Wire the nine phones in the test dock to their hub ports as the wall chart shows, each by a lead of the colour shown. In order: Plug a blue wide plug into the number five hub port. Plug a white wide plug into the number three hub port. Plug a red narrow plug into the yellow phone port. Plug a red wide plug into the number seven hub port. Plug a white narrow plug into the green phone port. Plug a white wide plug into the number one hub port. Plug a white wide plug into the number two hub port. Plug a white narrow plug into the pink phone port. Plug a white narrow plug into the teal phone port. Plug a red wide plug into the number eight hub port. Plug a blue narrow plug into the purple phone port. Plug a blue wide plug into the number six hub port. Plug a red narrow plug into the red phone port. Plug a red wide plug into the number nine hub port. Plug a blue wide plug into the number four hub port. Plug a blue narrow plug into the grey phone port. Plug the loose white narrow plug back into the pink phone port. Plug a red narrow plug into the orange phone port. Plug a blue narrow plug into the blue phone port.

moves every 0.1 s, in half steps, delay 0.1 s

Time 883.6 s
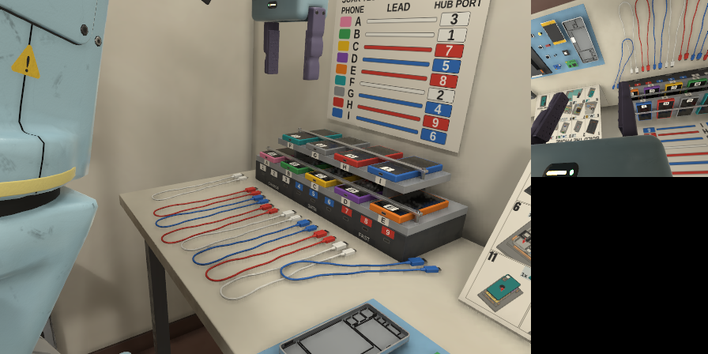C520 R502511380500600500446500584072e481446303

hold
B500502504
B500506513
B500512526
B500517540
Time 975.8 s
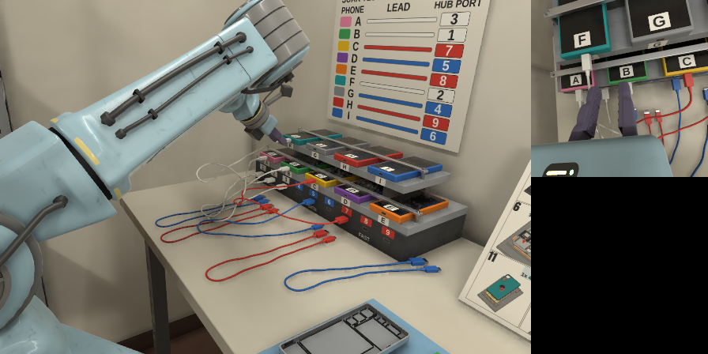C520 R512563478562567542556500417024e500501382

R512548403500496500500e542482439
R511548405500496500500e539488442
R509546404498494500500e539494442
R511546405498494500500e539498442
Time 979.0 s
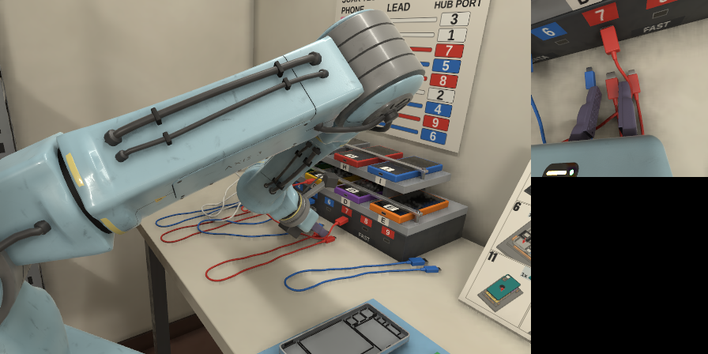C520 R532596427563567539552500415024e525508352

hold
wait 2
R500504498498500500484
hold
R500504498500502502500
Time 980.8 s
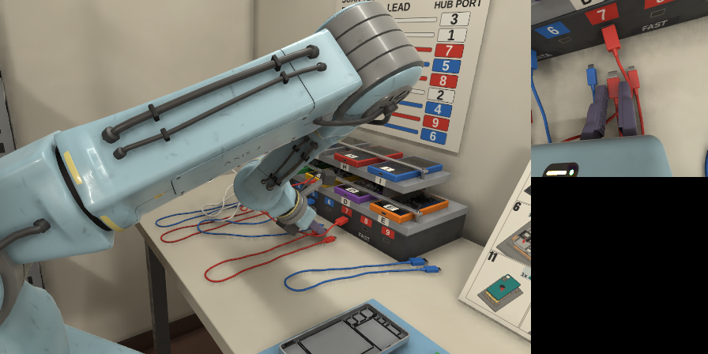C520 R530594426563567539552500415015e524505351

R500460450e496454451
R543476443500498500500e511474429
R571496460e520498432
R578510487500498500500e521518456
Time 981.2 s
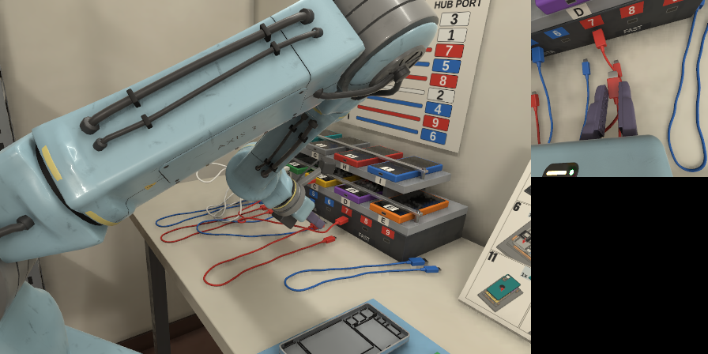C520 R528586417563567539552500415015e523497341

R568516508498498500500e519526480
R549516514
R534512516
R526510517
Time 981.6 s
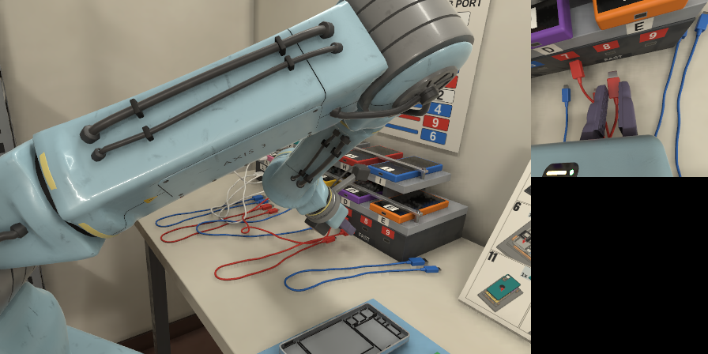C520 R544589416562567539554499416015e527501335

R515506510
hold
hold
hold
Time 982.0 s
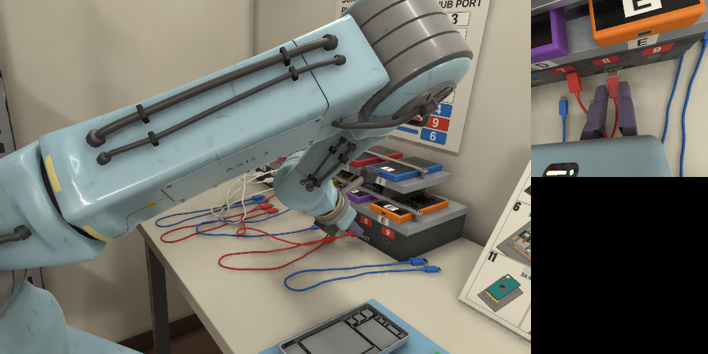C520 R548590418562567539554500416015e528503336

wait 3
R502500502
R503500504
R505500505
R507500505502500500500
R509500507
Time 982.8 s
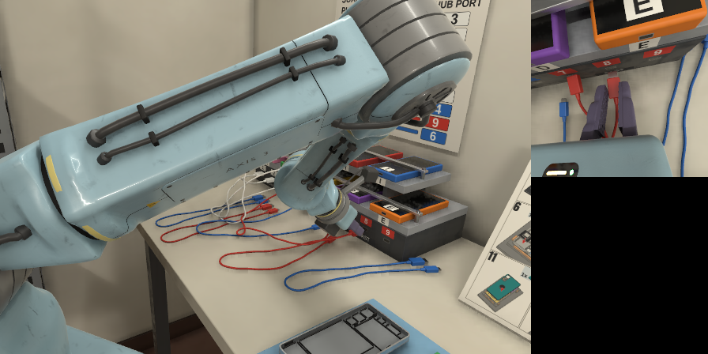C520 R549590418563567539554499416015e528503337

R509500507
R509500507
R511500505
R513500508
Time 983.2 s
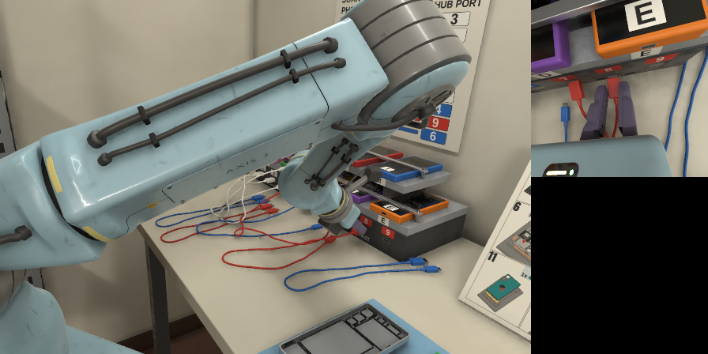C520 R550590420562567540554500416015e528504337

R517500508
R519500510
R517500508
R521500511
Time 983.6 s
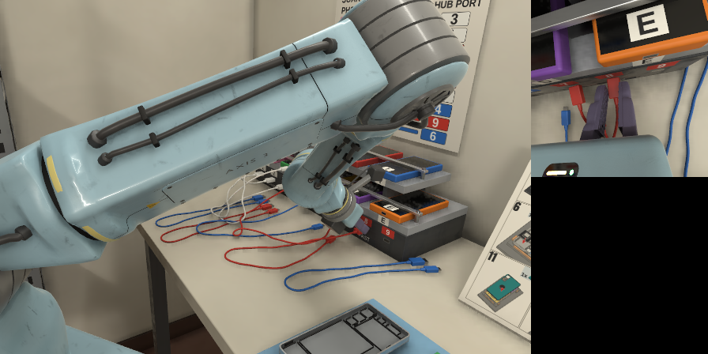C520 R551590421561568540554501416015e528504337

R502502500500500498500
hold
hold
hold
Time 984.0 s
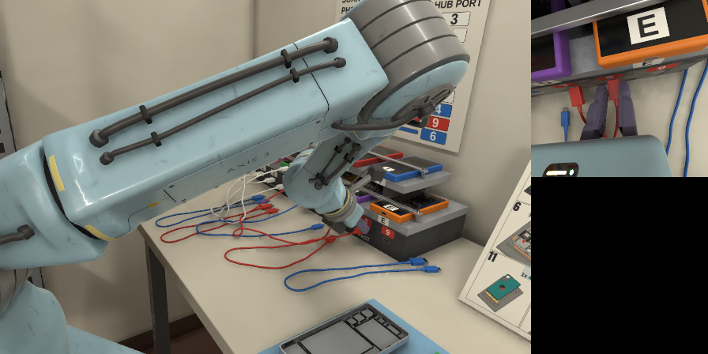C520 R552590421562567540554500416015e528504338

hold
hold
R500500498500500500514
R500500498500500500510
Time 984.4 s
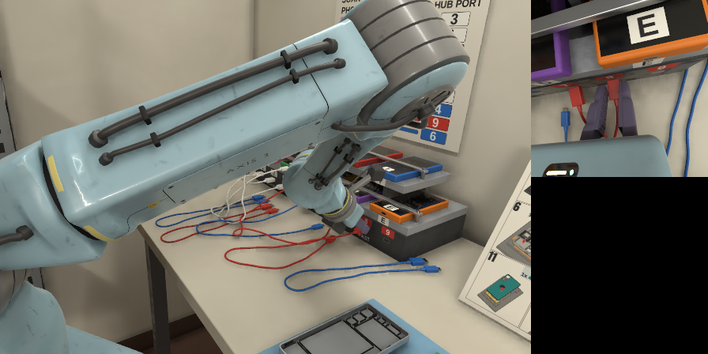C520 R552590421562567540554500416015e528504338

hold
hold
R494492497
R481476488
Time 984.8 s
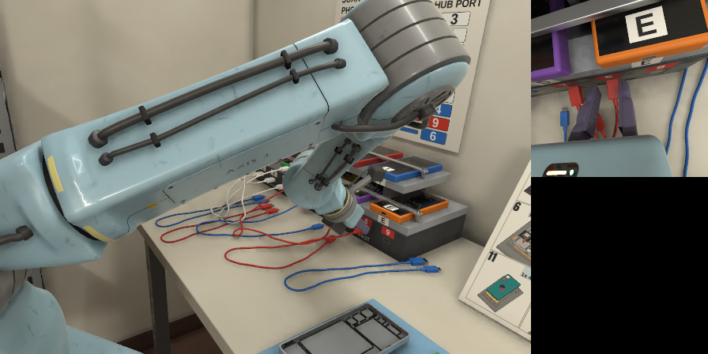C520 R552590420562567540554500416025e528504337

R466464494500502500503
R451462520
R446470544500500500500e475476543
R456480549e481490544
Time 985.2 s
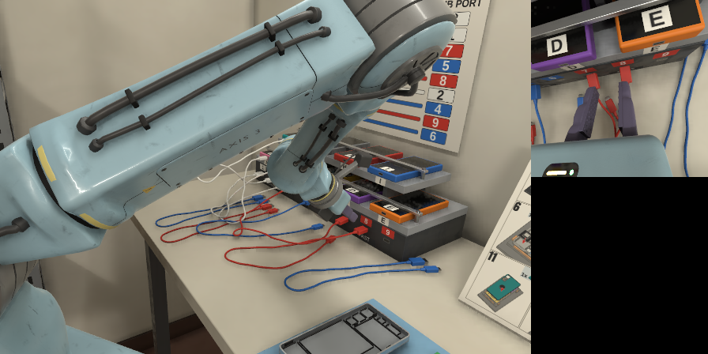C520 R543583422562567540554500416028e524497339

R473490537
R487496521
hold
hold
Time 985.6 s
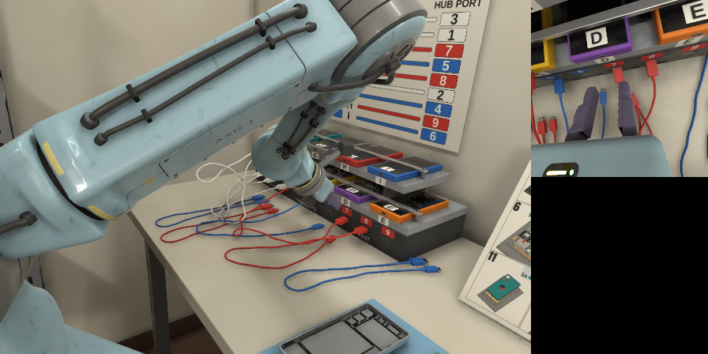C520 R538581429562567540554500416028e521496346

hold
R508512501
R518524502
R524532505
R524532505
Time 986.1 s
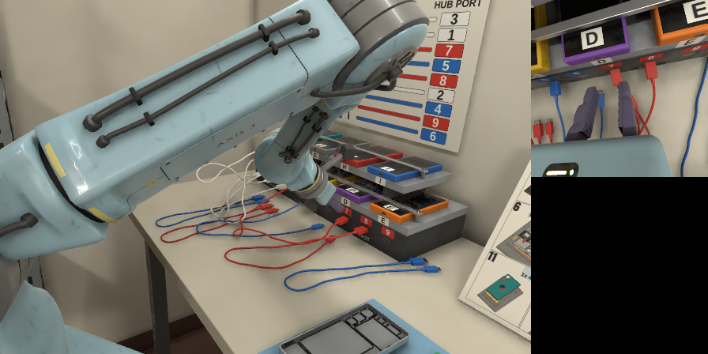C520 R540583429562567540554500416028e522498347

R520530504
R516528504e514530502
R511522505e512526501
R508518503500500500493e508520503
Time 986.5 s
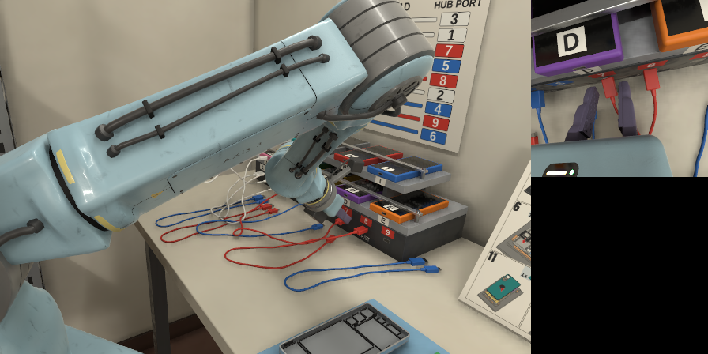C520 R545590430562567540554500416028e525504347

R502510504
R497504506500500500482
R497500506
R500502502
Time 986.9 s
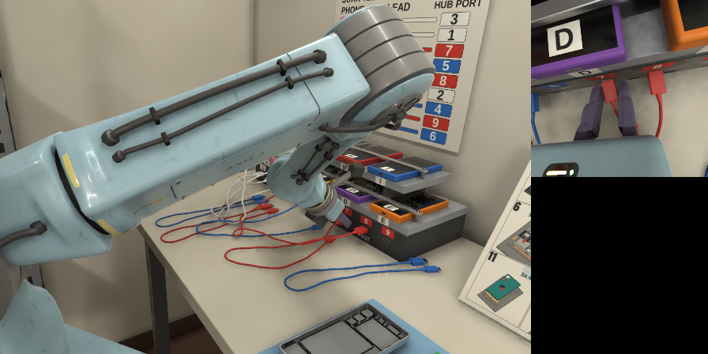C520 R545592432562567540554500416018e526507348

R500500498
hold
hold
R500498498490502513500
R498496498483500524500
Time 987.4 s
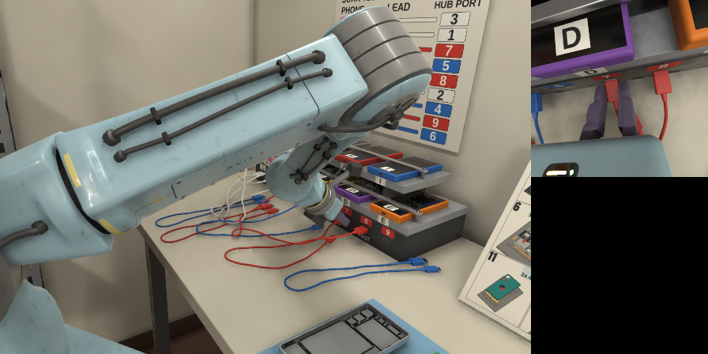C520 R545592432562567540554500416015e526507349

R498496500488500517500
hold
hold
R500498500500500502500
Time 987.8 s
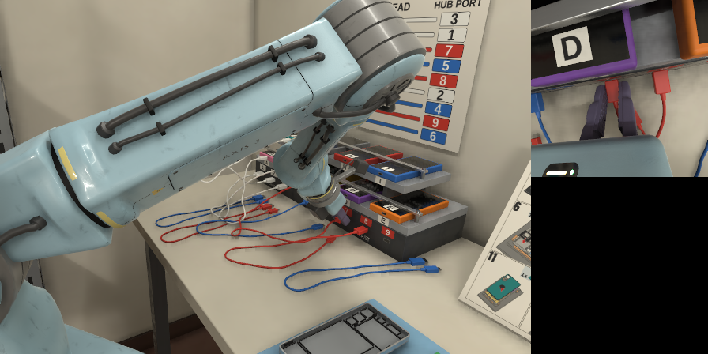C520 R544592432554577535554500416015e524503350

hold
R502498500500500500500
R506500503
R509500505
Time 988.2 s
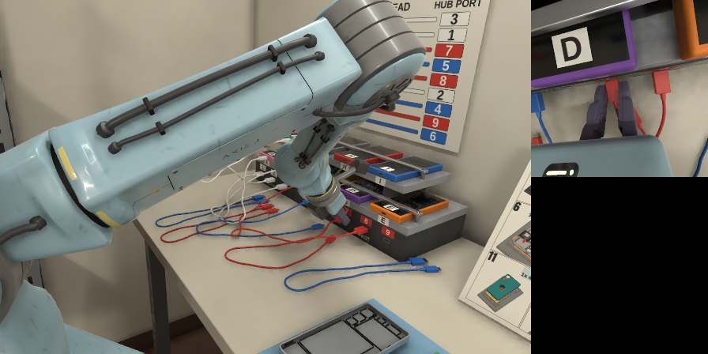C520 R544592432554577534554500416015e524503350

R513500510
R517500510
R500500500
hold
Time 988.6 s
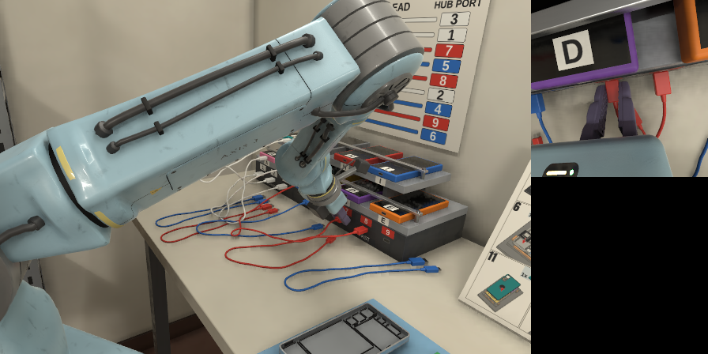C520 R545592433553578534554500416015e523503351

hold
R502500500
hold
hold
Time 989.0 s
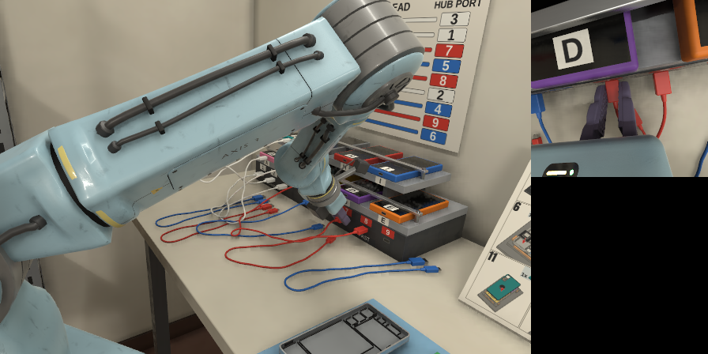C520 R545592433554577534554500416015e523503350

R502500500500500500514
R502498500500500500509
hold
hold
R494496497
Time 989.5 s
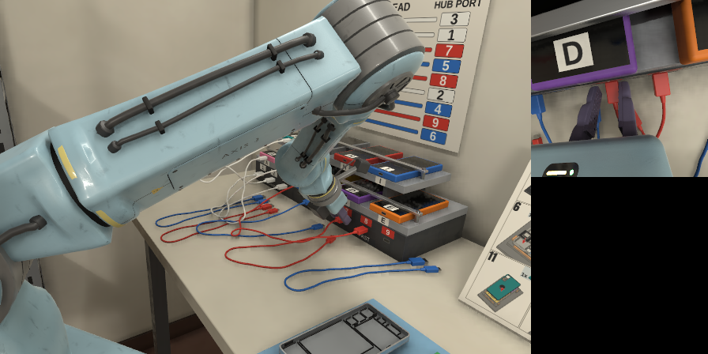C520 R545592433554577534554500416024e523503350

R487486490
R476474485
R462470483502502496500
R445476489505504493500e481472508
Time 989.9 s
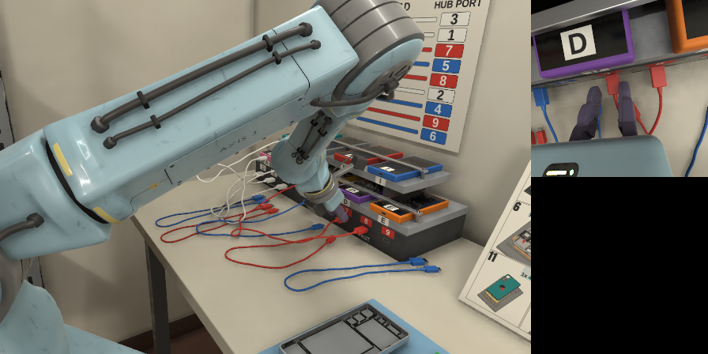C520 R542589431554577535554500416024e522499349

R429490502507506489500e478486532
R428500510508508485500e474496549
R442504509508508487500e476500548
R465502506505504493500e484500532
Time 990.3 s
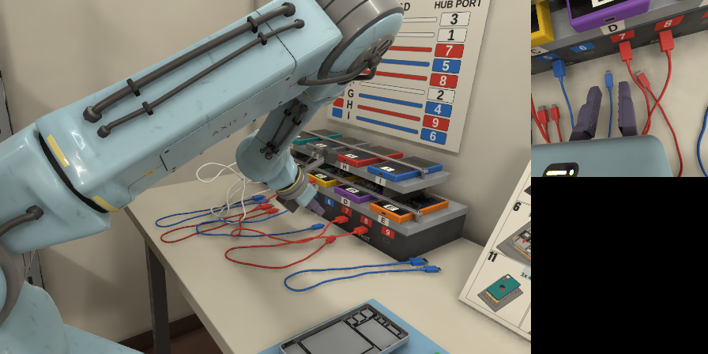C520 R528586430561570536551500414024e517495355

R484500502e492500515
Re498502504
R500502500
hold
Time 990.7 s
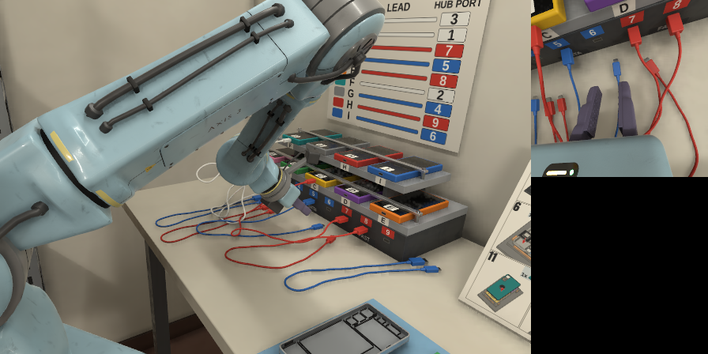C520 R524586431564567536549500413024e515495359

R504504502500502500493
R513514506
R523526513500502500500
R528532515500504498500
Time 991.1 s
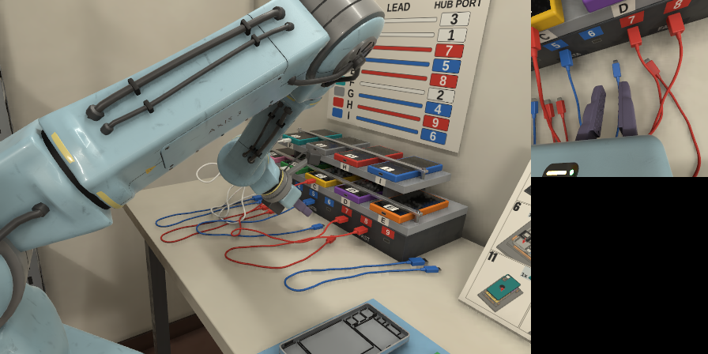C520 R525587432565567536548500412017e516497359

R528534515
R525530513500502500500
R519524508e512530503
R511520505e512524499
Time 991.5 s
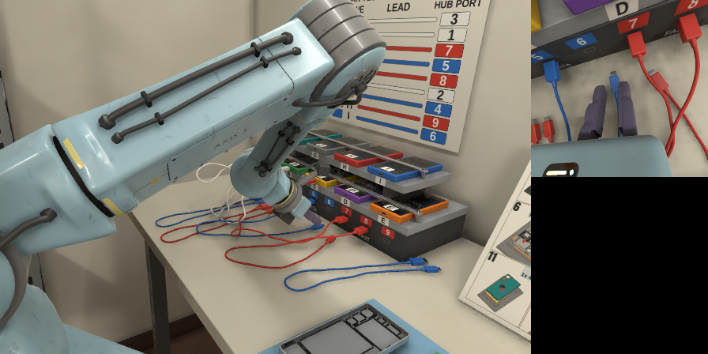C520 R531594435566567534546500411017e518504362

R506516503
R502508502
hold
R500502500500500500490
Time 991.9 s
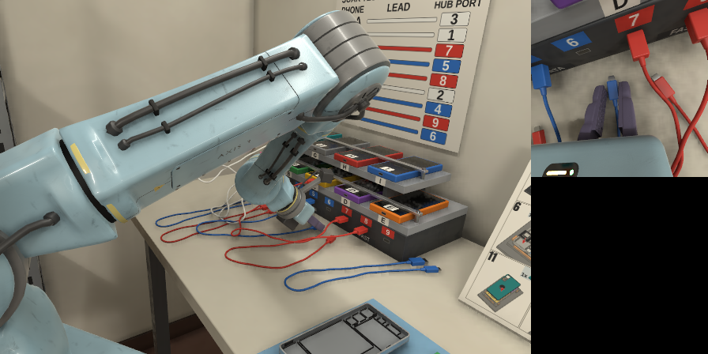C520 R532597436566567534546500411017e519507363

hold
hold
hold
hold
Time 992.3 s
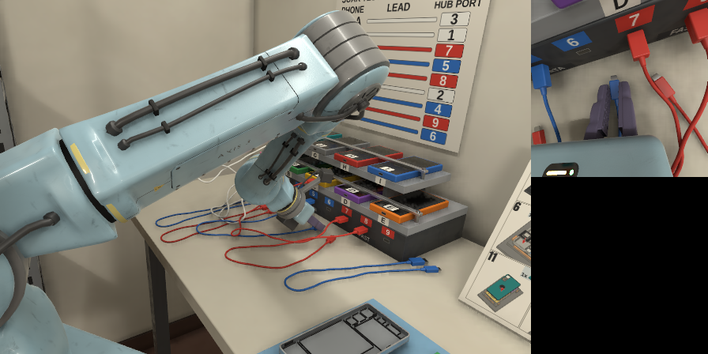C520 R532597436566567534546500411012e519507363

hold
R496480498
R495454495
R501428490500496500500e490442467
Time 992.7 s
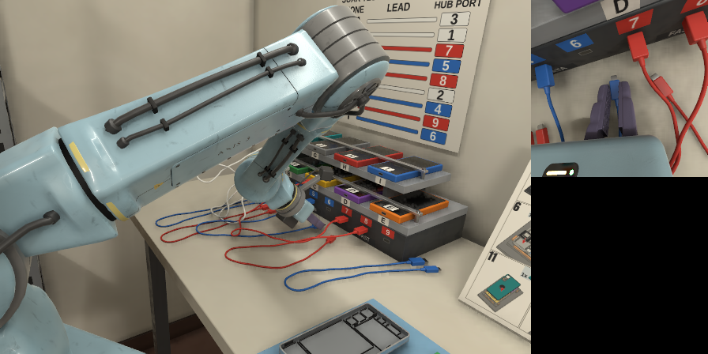C520 R532595436566567534546500411011e519506362

R512420483500492500500e494438449
R527428479500488500500e499446441
R536446484500488500500e505464444
R539476497500492500500
